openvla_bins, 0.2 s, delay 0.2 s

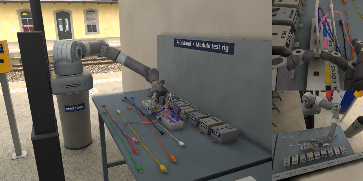R 183 110 1348, 27 78 -57, -95 10 -31, 11, tips 0 -19 158, 30 93 177, 0 15 160, -30 94 176. Base. Camera 554, -3 -96 -28

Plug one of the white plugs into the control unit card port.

128 130 129 128 128 128 0 128 128 128 128 128 128 128 128 128 128 128 128 128 128 128
